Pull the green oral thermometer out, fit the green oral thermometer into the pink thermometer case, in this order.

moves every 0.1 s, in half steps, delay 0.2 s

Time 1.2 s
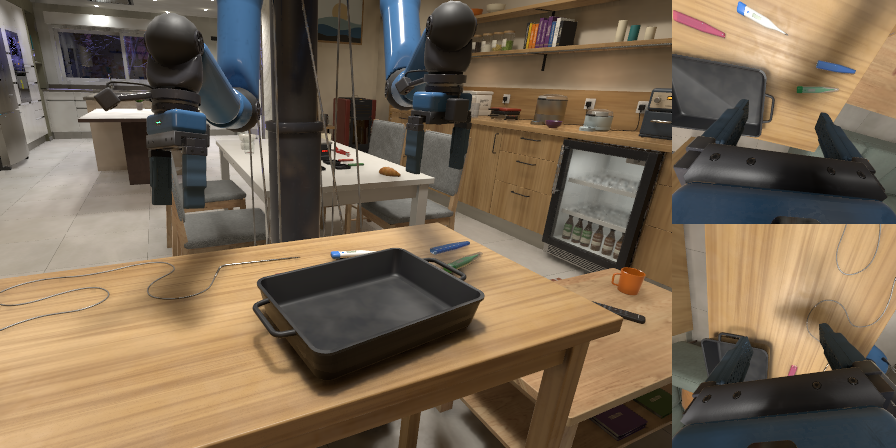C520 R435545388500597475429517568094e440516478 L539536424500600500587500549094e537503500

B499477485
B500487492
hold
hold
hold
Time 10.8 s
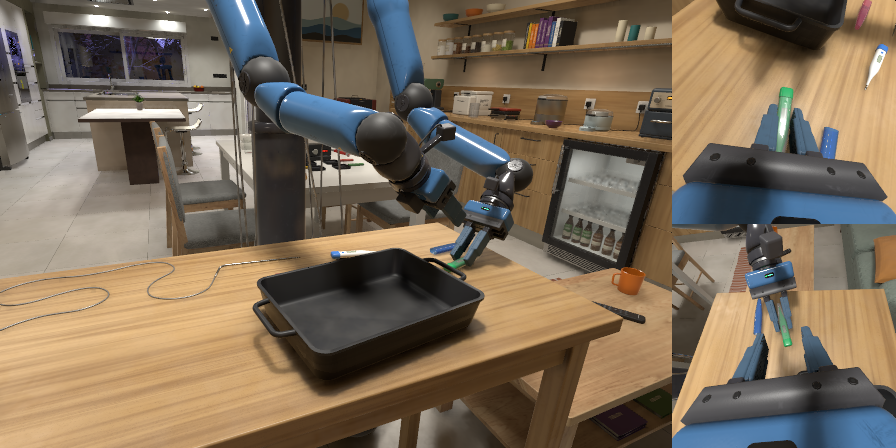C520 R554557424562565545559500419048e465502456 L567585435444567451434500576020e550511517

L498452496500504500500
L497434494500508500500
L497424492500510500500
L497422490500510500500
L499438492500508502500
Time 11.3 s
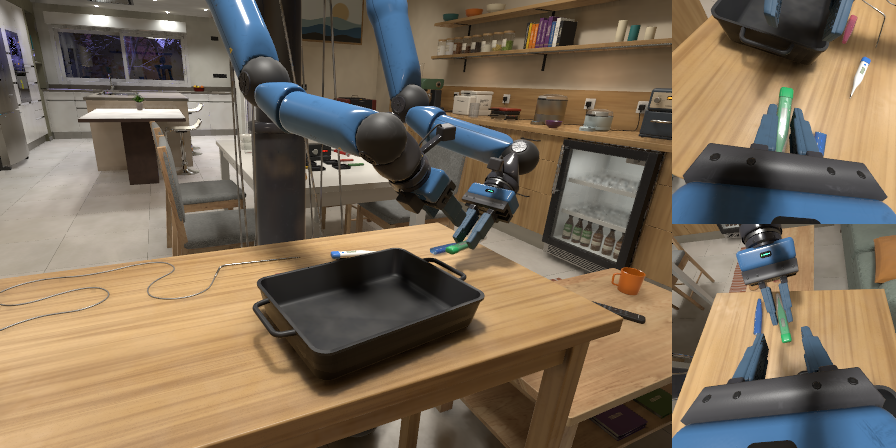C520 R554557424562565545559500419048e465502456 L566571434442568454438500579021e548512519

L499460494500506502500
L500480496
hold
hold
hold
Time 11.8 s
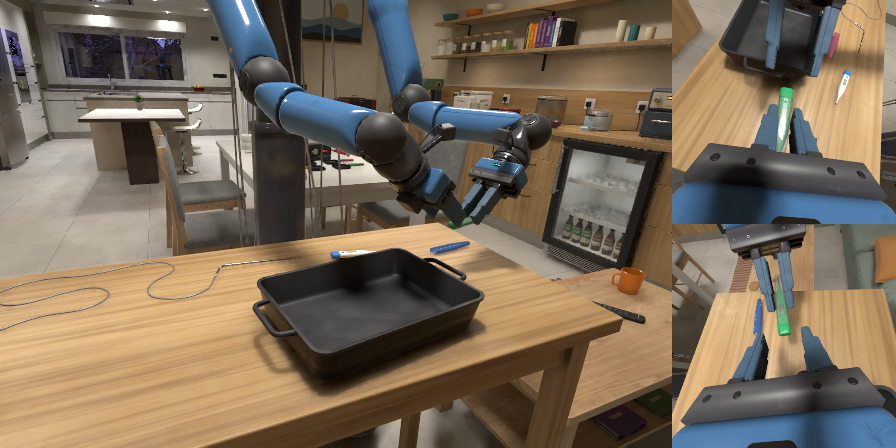C520 R554557424562565545559500419048e465502456 L566561433440567457442500581020e549512517

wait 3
R505506505
R513512510
R519514512
R521516512500502498500
R515516512
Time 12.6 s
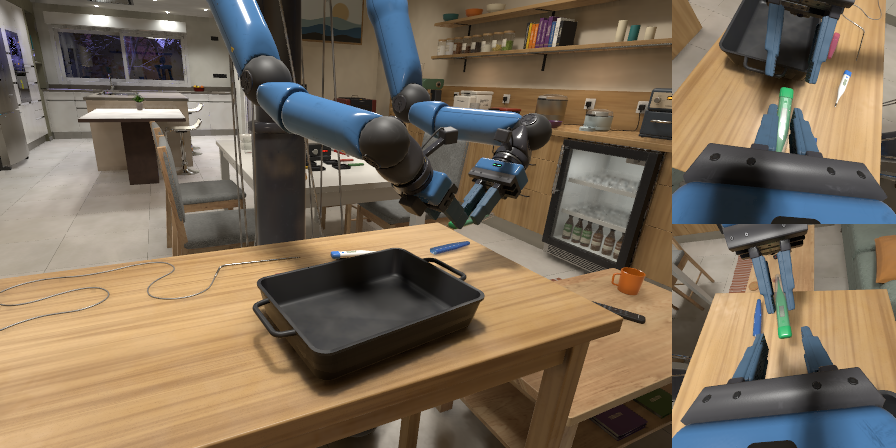C520 R557559426562564545559500419048e467501456 L566561433440567457442500581020e549512517

R509510507
R506504503
hold
hold
R498498500500500500460
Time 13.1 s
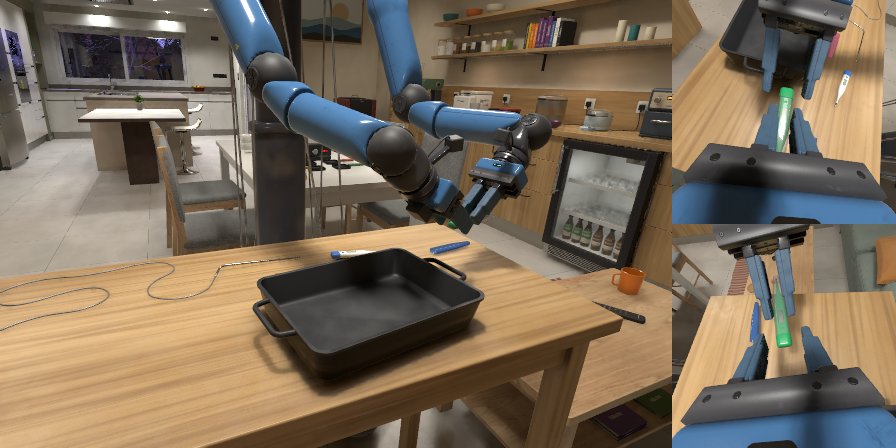C520 R559562428563564544558500418048e469500455 L566561433440567457442500581020e549512517

R498498500500500500460
R500500500500500500460
hold
hold
R500498500500500500466
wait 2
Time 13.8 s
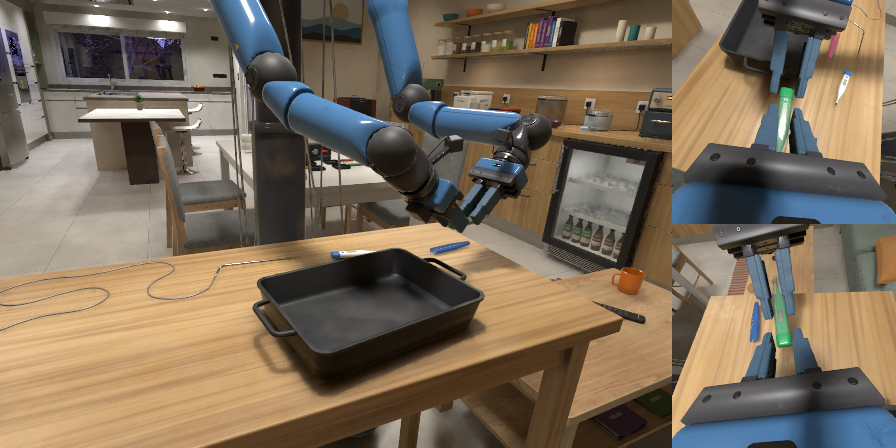C520 R559562428563564545558500419021e469500455 L566561433440567457442500581020e549512517

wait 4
R494498497
R487498490
R470500478 L500500502
R454500466
R435500454
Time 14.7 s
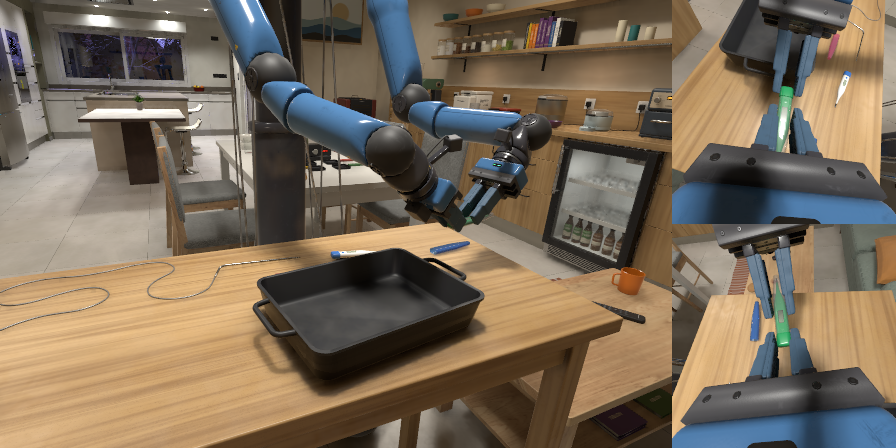C520 R558562426563564545558500419020e467500455 L566561432440567457442500581020e549512517

R426500447
R424500445
R429500450
R448500466
R466500478
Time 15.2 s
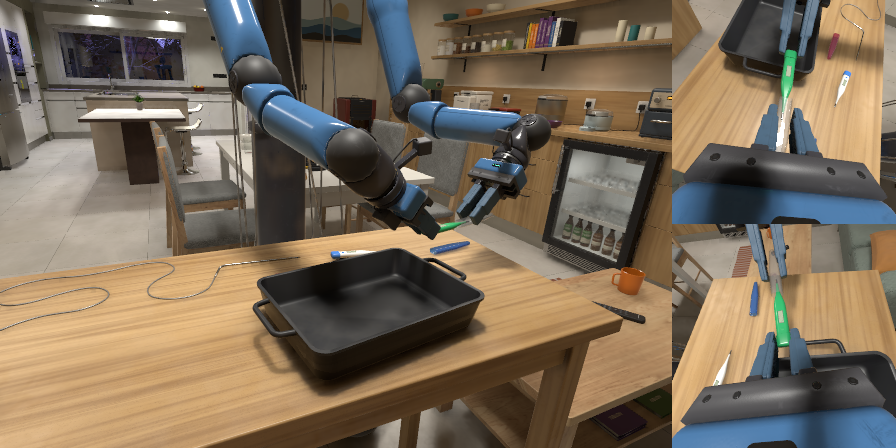C520 R540562414563564544558500418020e459501450 L566561433440567457442500581020e549512518

R483500490
R496500498
hold
hold
R489500493 L500510502500498500500
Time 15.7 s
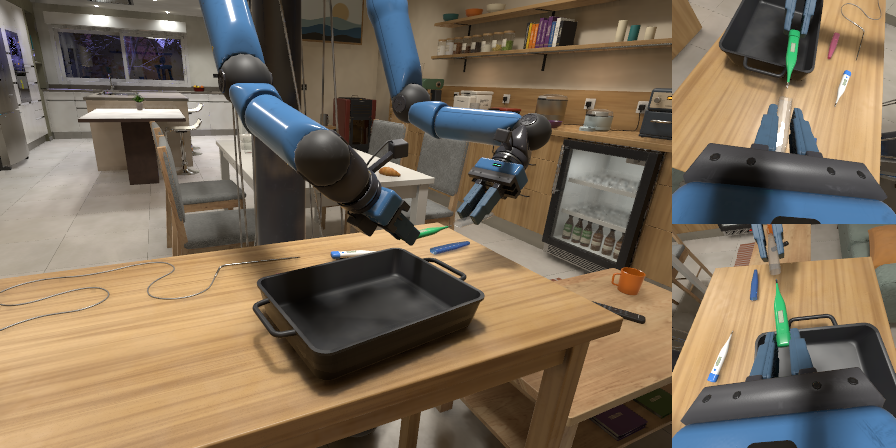C520 R534562409563564545558500419020e457501449 L566561433440567457442500581020e549512517

R478500485 L500526504
R466498478 L499544506500494500500
R461498473 L501558506500492500500
R465500474 L501568508500492500500
R474500481 L503570510500492498500
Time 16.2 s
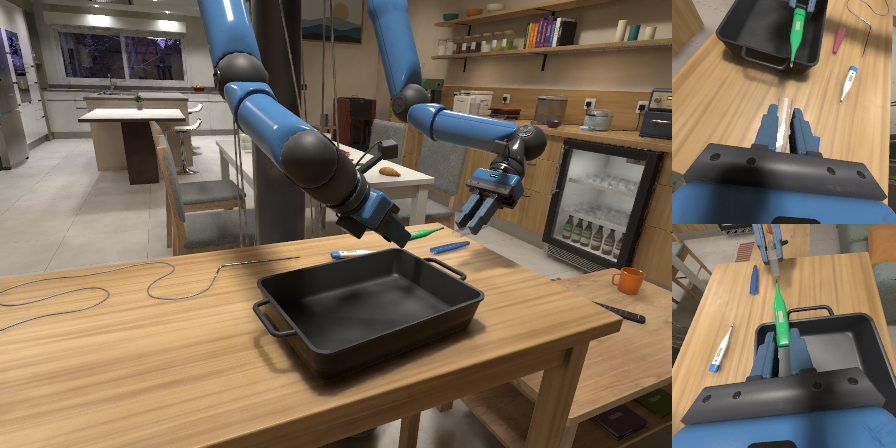C520 R527562405563564544558500418020e455500446 L566570434441567455439500579020e549512518

R487500492 L503558508500492498500
L501542506
R500500500 L500524502500498500500
L500512500500498500528
hold
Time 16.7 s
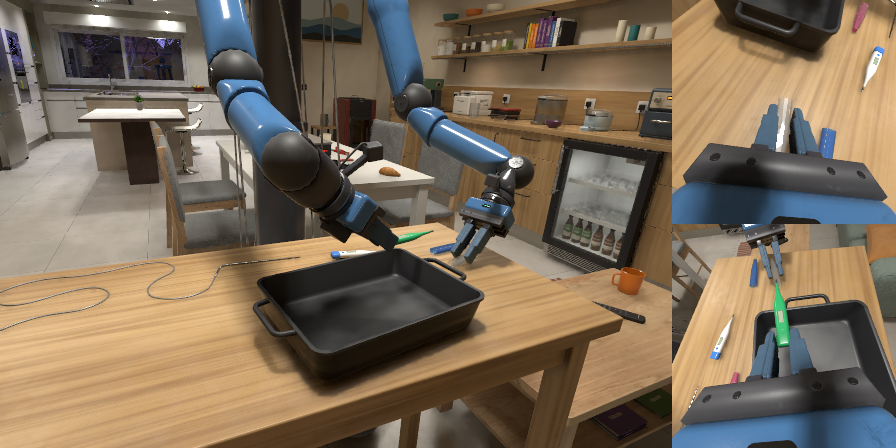C520 R524562402563564545558500419020e454499445 L567584435444567452435500576020e550511517

hold
hold
hold
hold
hold
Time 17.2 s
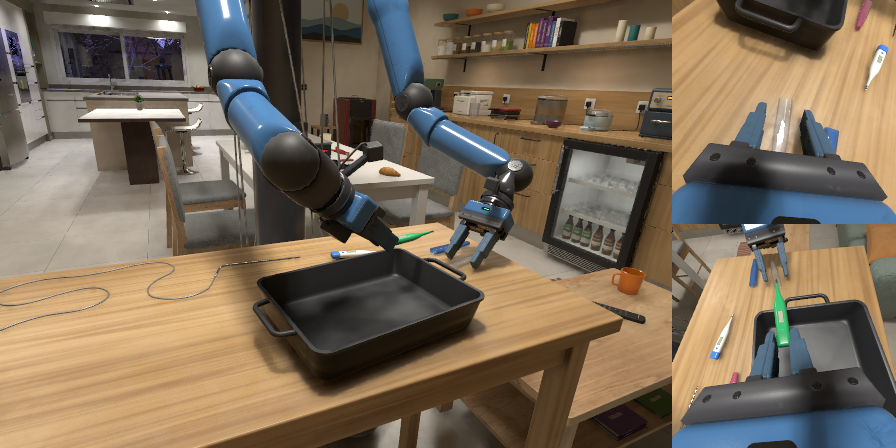C520 R524562402563564545558500418020e454499444 L567585435444567451434500575048e550511517

hold
R484498496 L496486502
R467498492500502500500 L490472499500502500500
R445498486500504500500 L480450498500504500500
R426498481500504500500 L468430494500504500500
R412498478500504500500 L455420493500506502500
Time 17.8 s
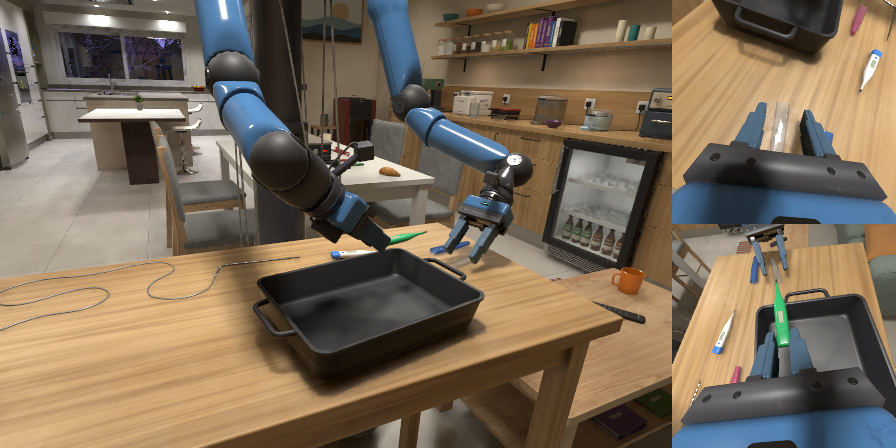C520 R517562400563564543557500418020e450501445 L565579435443567452435500576048e547513519

R406498477500504500500 L445420492498508502500
R404498475500504500500 L433436488498508502500
R404498473500506500500 L419458485500508502500
R404498475500506502500 L408478481500508502500
R404498475500504502500 L400492480500508502500
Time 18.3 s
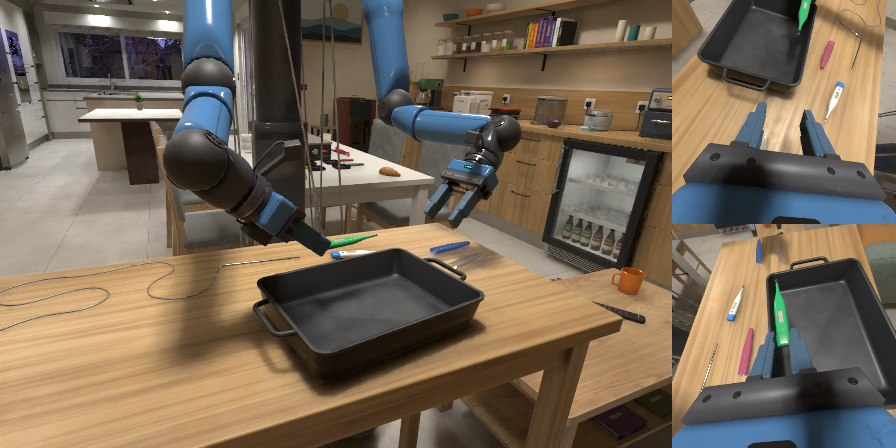C520 R491561393566564540552499415020e439504446 L548561432440567455440500580048e539516524

R404498475500504500500 L395500482500508502500
R406498475500504500500 L396500480498508502500
R410498476500504502500 L396498480498508502500
R420498479500504502500 L397500482500506502500
R442498483500504500500 L401510483500506502500
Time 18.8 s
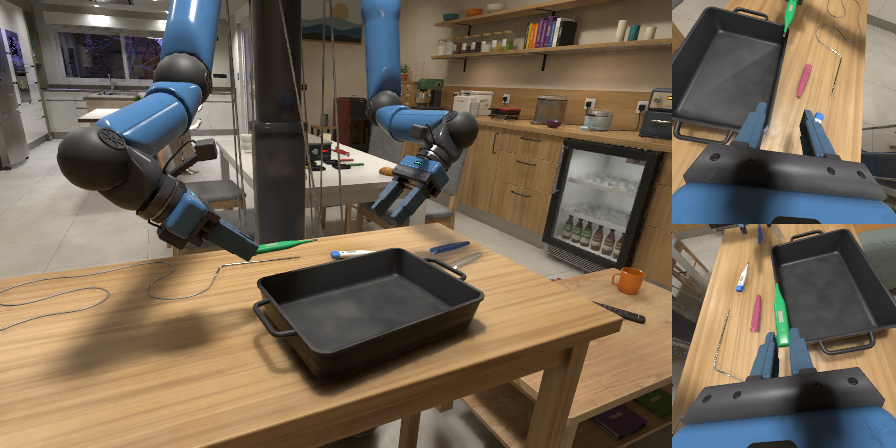C520 R462561386567564537548500412020e428501441 L516560426436566460447500585048e532516526

R461498489 L405520483498508504500
R480498496 L417536484498508504500
L431546486500506502500
R502500500 L451540490500504500500
L470530495498502500500
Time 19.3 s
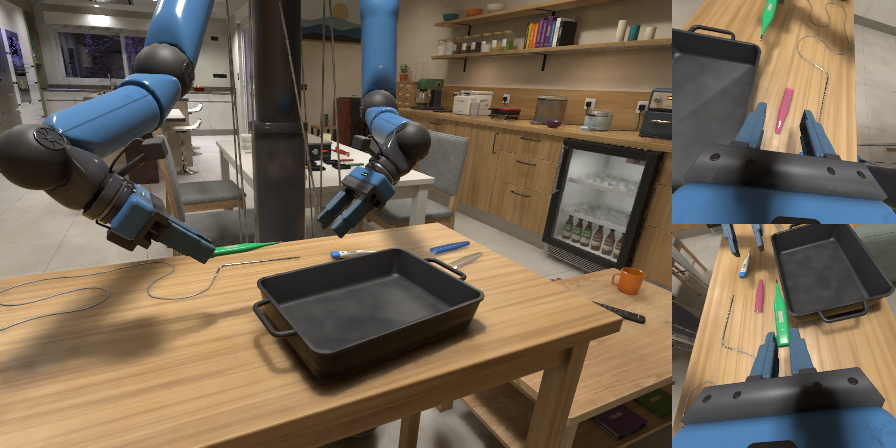C520 R455561384568564536547500412020e424498438 L495567422433565464452499588048e528516522

L486516496498502500500
L496504500
hold
hold
hold
hold
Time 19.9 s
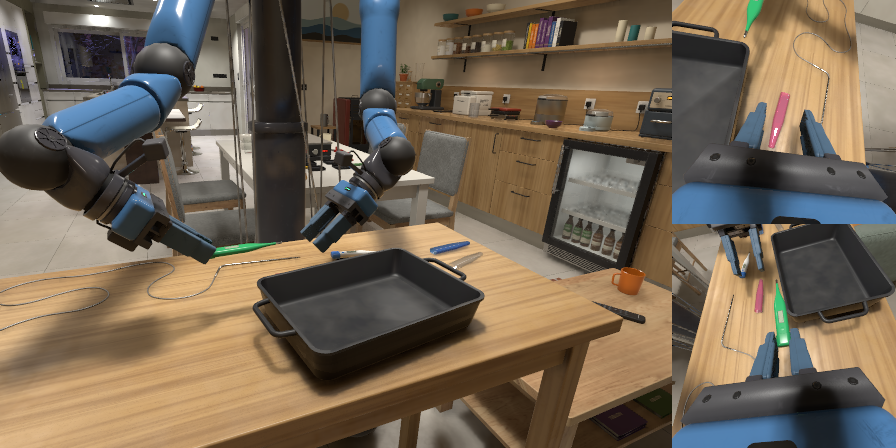C520 R455561383568564536547500412020e424498438 L491571421432565465454500589048e527515520

hold
L492508497
L483520494
L473534489
L468546484500498502500
L469546486
L475538491
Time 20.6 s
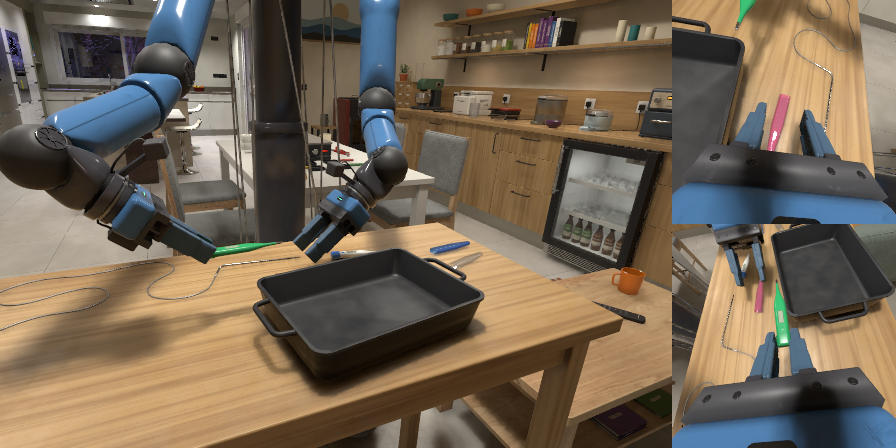C520 R455561383568564536547500412020e424498438 L484580418432564464453499588048e526514515

L487524494
L494512497
L498506500
hold
hold
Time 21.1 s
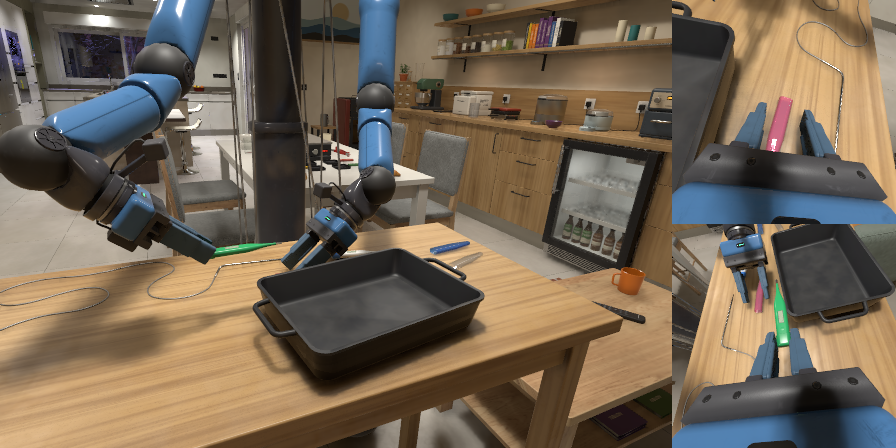C520 R455561383568564536547500412020e424498438 L481585417432564464453500588048e525512510

L502498500500500500460
L502500500500500500460
L500500500500500500460
hold
L500498500500500500467
hold
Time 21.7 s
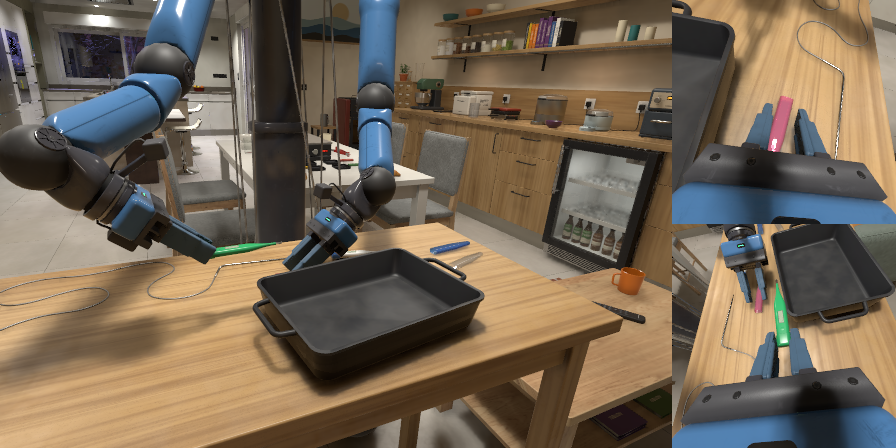C520 R455561383568564536547500412020e424498438 L481585417432564464453500588021e525512510

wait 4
L500488502
L502474500
L509458495
L518444488
L531436477
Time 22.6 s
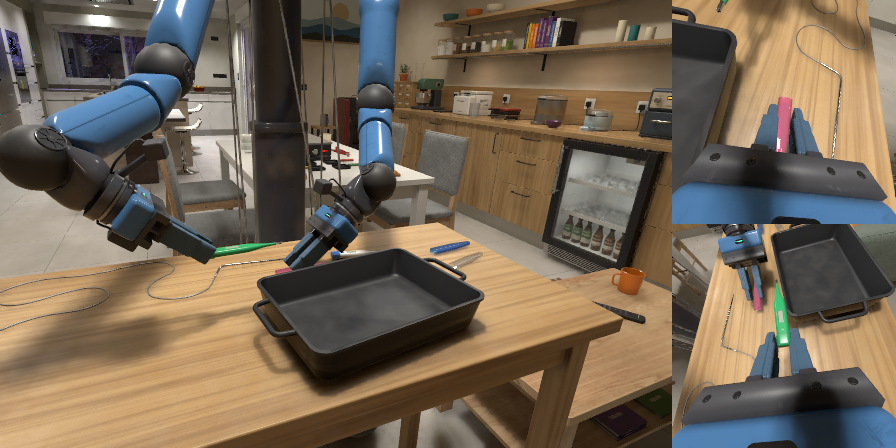C520 R455561383568564536547500412020e424498438 L482581416432564464453500588020e525513512

L544434469
L551440464
L550450466
L537462472
L524476483
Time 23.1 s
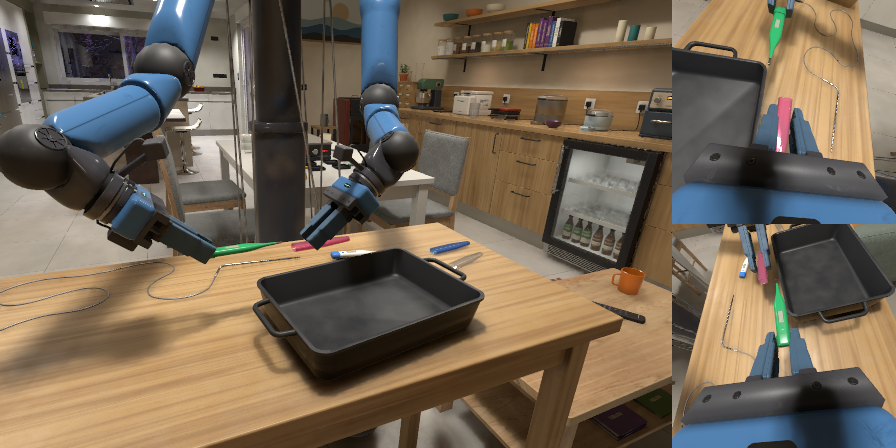C520 R455561383568564536547500412020e424498438 L493564409432564464453500588020e529511508

L511488491
hold
L500500502
hold
hold
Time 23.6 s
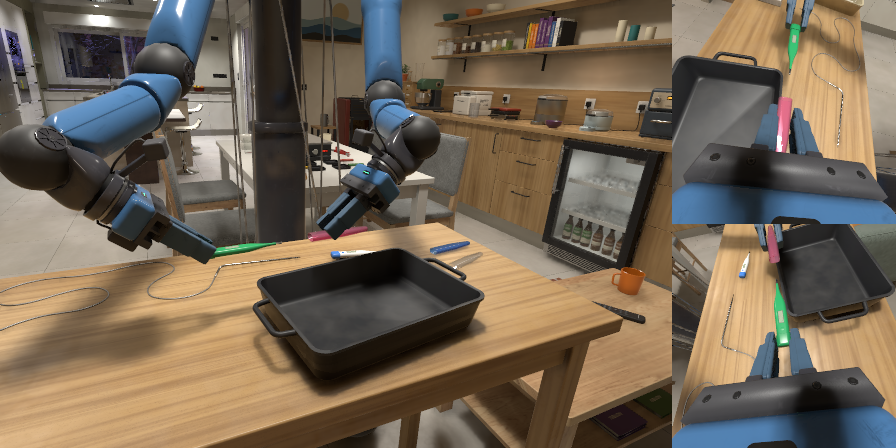C520 R455561383568564536547500412020e424498438 L497560406432564464453500588020e530510505

hold
R511500507
R523500513
R536500520502500500500
R546498523
R548500524
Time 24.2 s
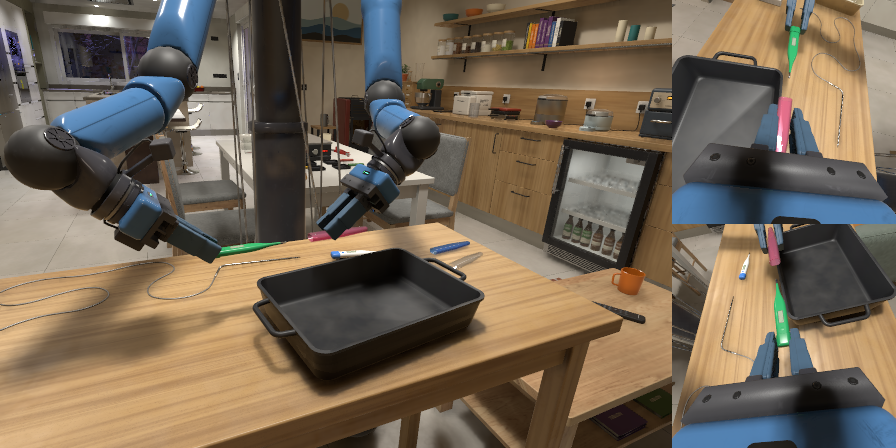C520 R459561385568564536547500412020e426501441 L497560406432564464453500588020e530510506

R544500523
R544498523
R545500525
R547500526
R551498526
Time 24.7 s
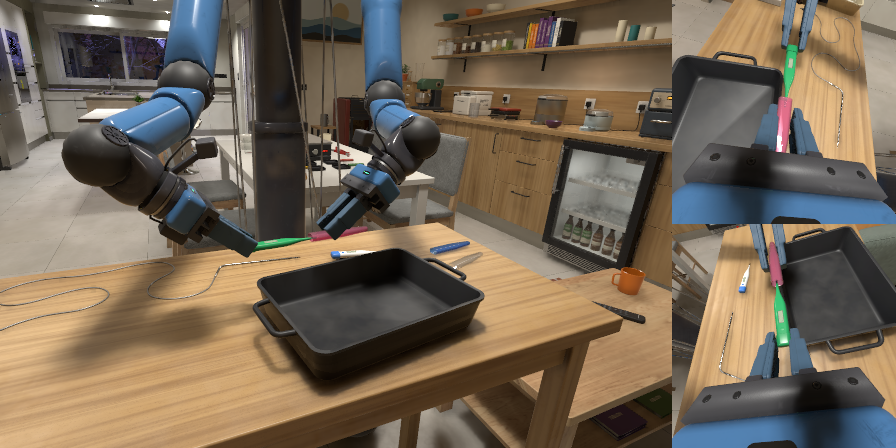C520 R471561392567564536547501412020e431506449 L497560406432564464453500588020e530510506

R551498528
R551500528
R549500526
R542500523
R530500518
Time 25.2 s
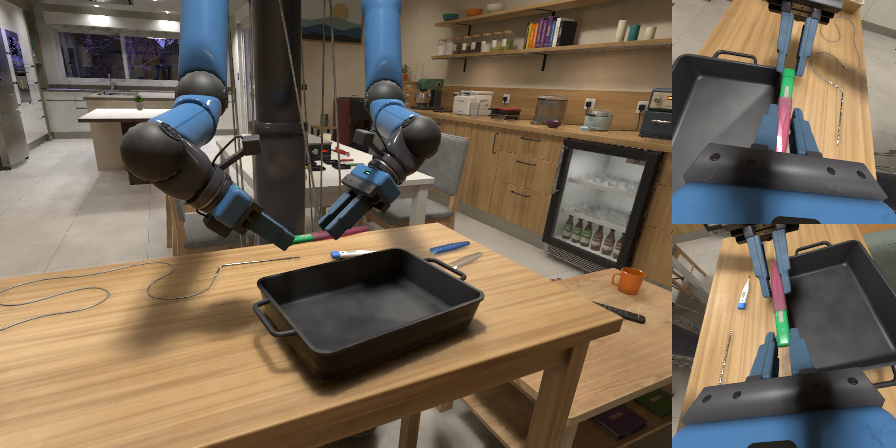C520 R485561399567565536547501412020e435510456 L498560406432564464453500588020e530510506

R523500513
R515500508
R509500505
hold
hold
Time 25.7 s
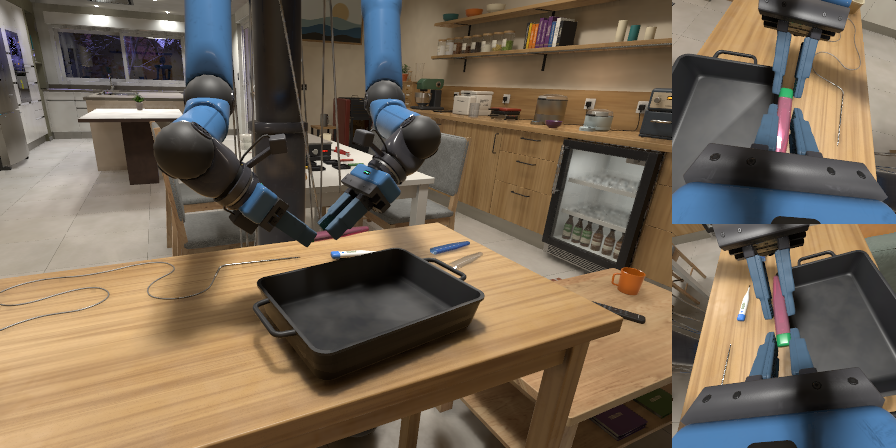C520 R491561402567565536547500412020e437510458 L498560406432564464453500588020e530510506

hold
R498500500
R494500497
R494500497
hold
hold
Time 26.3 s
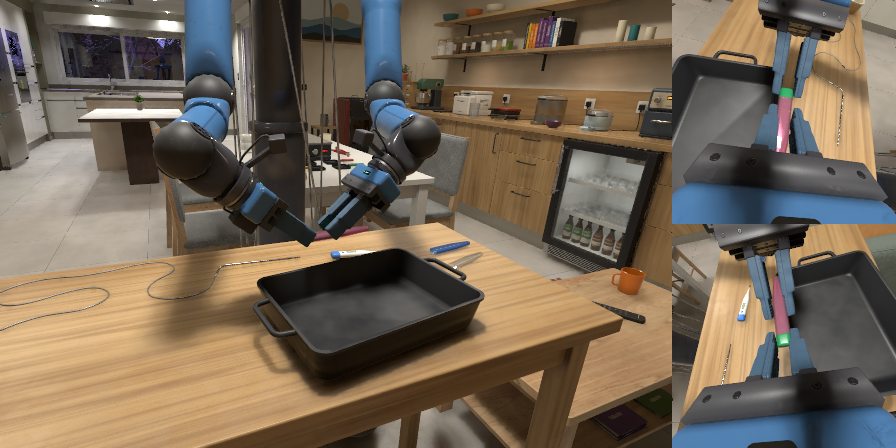C520 R490561402568564536547501412020e436510458 L498560406432564464453500588020e530510506

hold
R500500500500500500528
hold
hold
hold
hold
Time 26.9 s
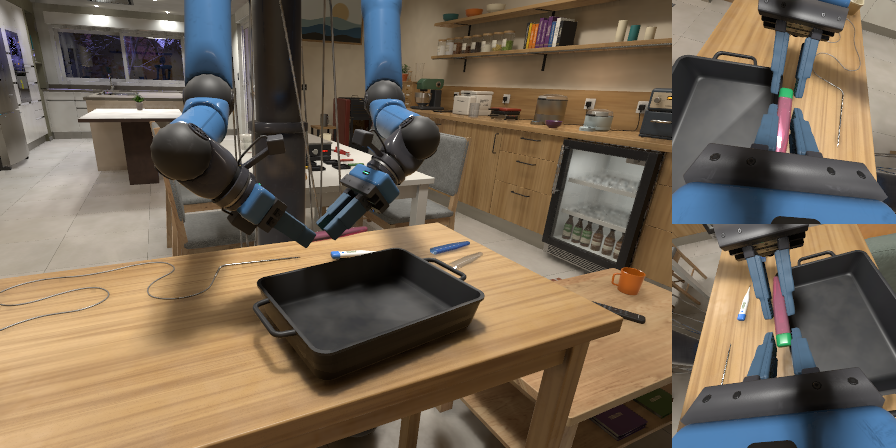C520 R490561402568564536547501412038e436510458 L497560406432564464453500588020e530510506

hold
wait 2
R490496497
R479492492 L498500502
R466488482 L489508507
R455484475 L476522515
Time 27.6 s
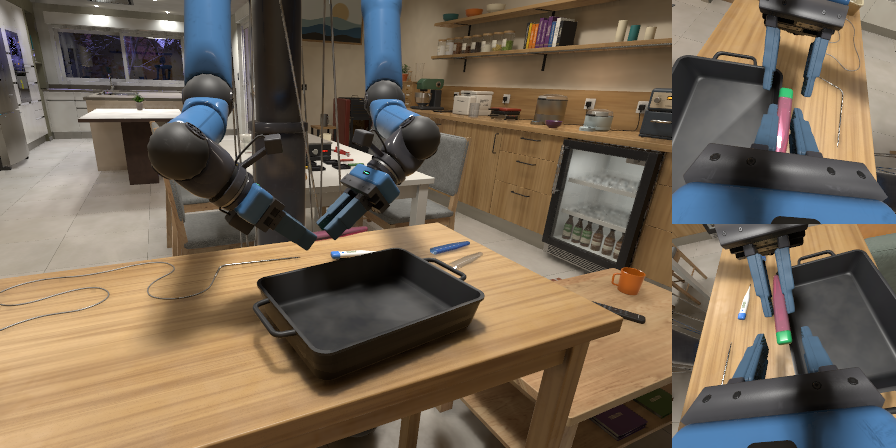C520 R488560401568564536547501412048e436510457 L497560406432564464453500588020e530510506

R449482474 L458538529
R450482476 L447552538
R462486481 L445564538
R475492487 L454568533
R489496493 L471566523
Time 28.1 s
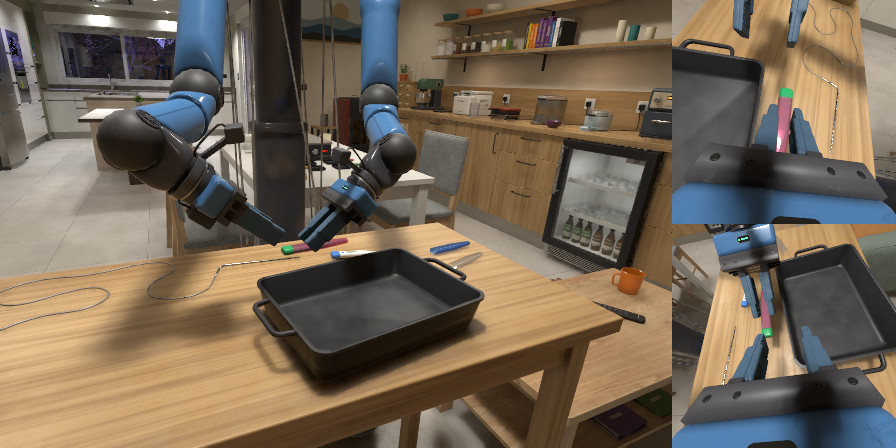C520 R475556394568564536547500412048e432508452 L486572413432564464453500588020e526513511

L486556513
L496536504
L500518502500500500528
L500506500
hold
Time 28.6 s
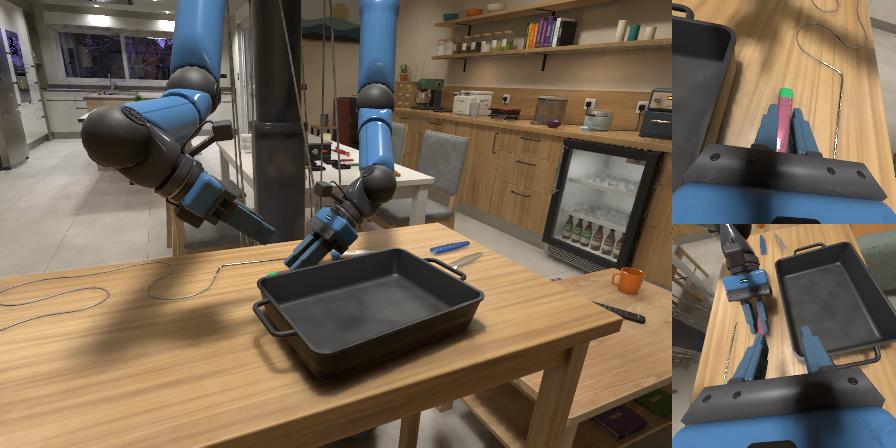C520 R474555393568564536547501412048e431507451 L482585417432564464453499588020e525512510

hold
hold
hold
hold
hold
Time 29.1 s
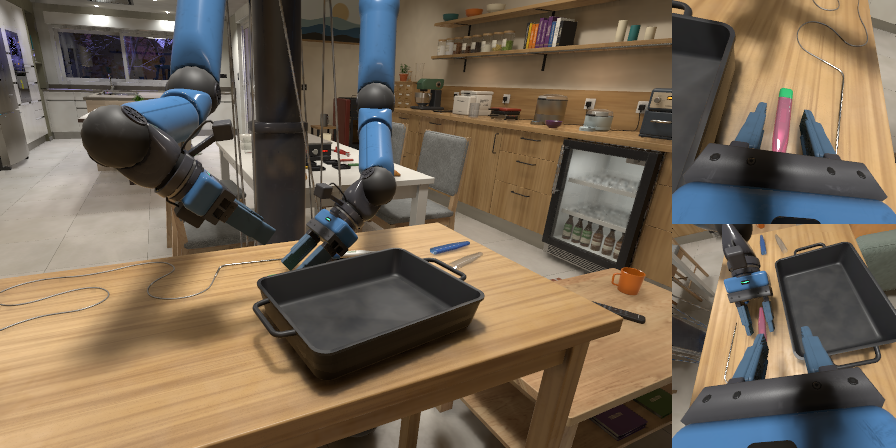C520 R474555393568564536547501412048e431507451 L482585417432564464453500588048e525512509

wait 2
L504486502
L507472507
L515454514
L524436519
R500498502 L529428524
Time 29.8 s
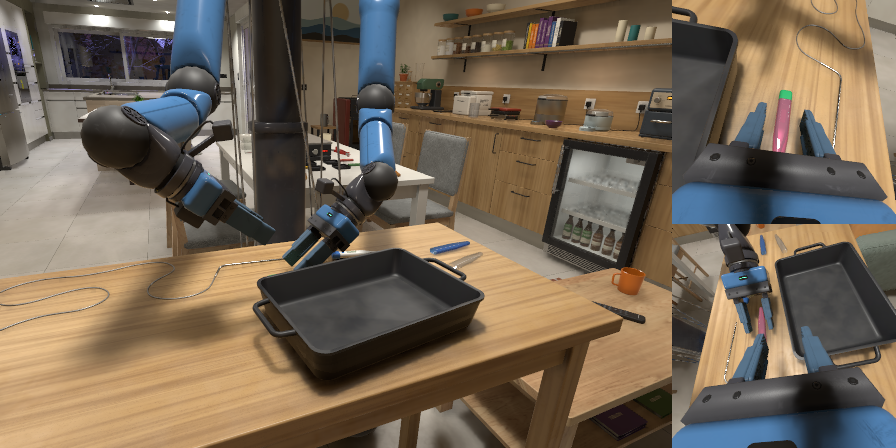C520 R474555393568564536547501412048e431507451 L483579418432564464453500588048e526514514

L529430526
L522446521
L515466512
L507482505500502500500
L502494500
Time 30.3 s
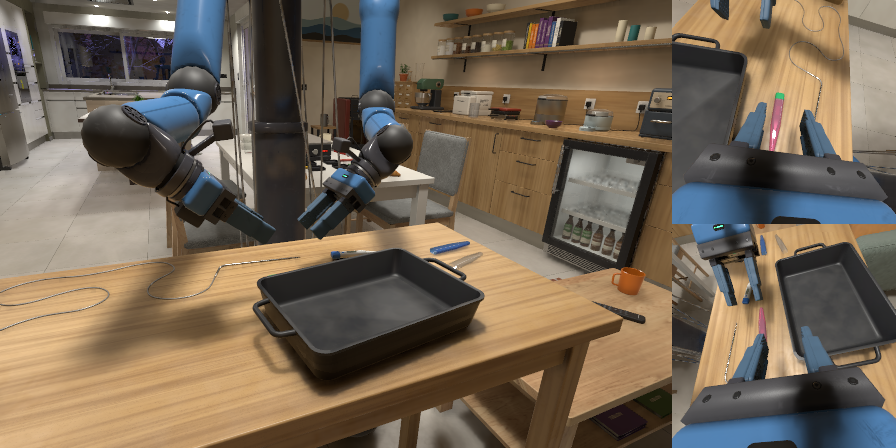C520 R474555393568564536547501412048e431507451 L490563424432564464453500588048e527516524

hold
hold
hold
hold
hold
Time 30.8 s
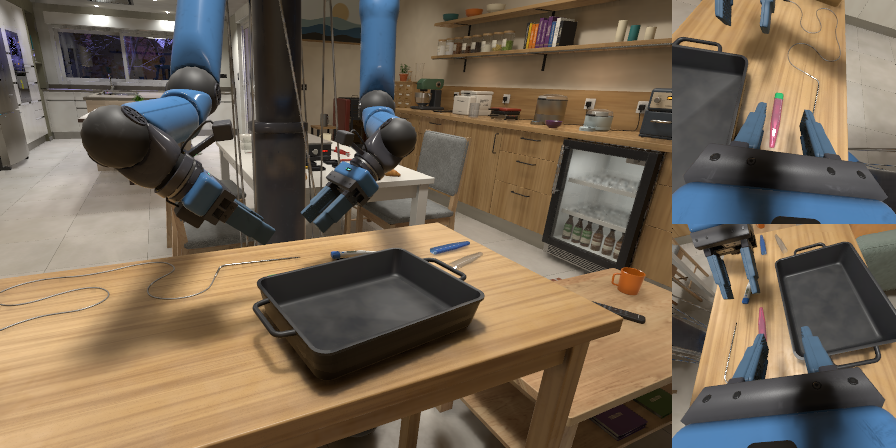C520 R474555393568564536547501412048e431507451 L491562424432564464454500589048e527516524

hold
hold
hold
hold
hold
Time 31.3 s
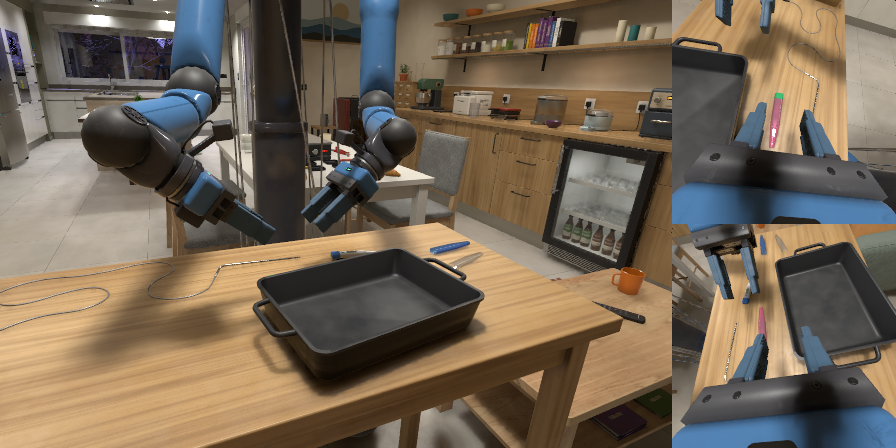C520 R474555393568564536547501412048e431507451 L491562424432564464454500589048e527516524

done
